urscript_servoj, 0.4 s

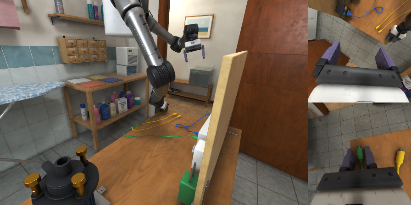R joints 32 20 -116 84 -43 -33 -86, 252 26 22, 38 66 -65, 87 -50 0, 28. L joints 56 25 -71 120 -125 87 -20, 422 -2 394, 19 -33 -92, -94 20 -27, 94. Torso joints 580. Base. Camera 232 -956 462, -6 93 -37, 100 7 3
servoj([0.5558, 0.3520, -2.0201, 1.4673, -0.7521, -0.5683, -1.5082]) # right
rq_move(178) # right
servoj([0.9757, 0.4410, -1.2323, 2.0984, -2.1864, 1.5138, -0.3477]) # left
rq_move(0) # left
set_torso([0.580])
set_base([0.000, 0.000, 0.0000])

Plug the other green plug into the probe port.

servoj([0.5561, 0.3544, -2.0198, 1.4690, -0.7528, -0.5676, -1.5079]) # right
rq_move(254) # right
